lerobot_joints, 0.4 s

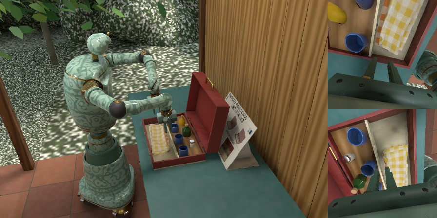R joints 109 60 -110 99 -115 92 -87, 502 -346 146, 4 1 -100, -99 -14 -4, 17. L joints 105 -2 -110 85 121 -83 27, 441 -67 109, 2 0 -100, -99 -14 -2, 31. Torso joints 306. Base. Camera 465 -1765 1155, 1 86 -52, 100 -5 -6
{"right_j1.pos": 109.1, "right_j2.pos": 59.7, "right_j3.pos": -109.8, "right_j4.pos": 98.9, "right_j5.pos": -114.7, "right_j6.pos": 91.7, "right_j7.pos": -86.9, "right_grip.pos": 15, "left_j1.pos": 104.6, "left_j2.pos": -2.1, "left_j3.pos": -109.9, "left_j4.pos": 85.0, "left_j5.pos": 121.3, "left_j6.pos": -83.5, "left_j7.pos": 27.1, "left_grip.pos": 28, "t1.pos": 306.0, "forward.pos": 0.0, "left.pos": 0.0, "turn_left.pos": 0.0}

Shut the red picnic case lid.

{"right_j1.pos": 114.3, "right_j2.pos": 54.5, "right_j3.pos": -104.3, "right_j4.pos": 94.0, "right_j5.pos": -115.2, "right_j6.pos": 91.8, "right_j7.pos": -86.0, "right_grip.pos": 22, "left_j1.pos": 110.3, "left_j2.pos": 13.7, "left_j3.pos": -112.3, "left_j4.pos": 110.2, "left_j5.pos": 116.8, "left_j6.pos": -80.9, "left_j7.pos": 34.8, "left_grip.pos": 37, "t1.pos": 305.9, "forward.pos": 0.0, "left.pos": 0.2, "turn_left.pos": 0.0}
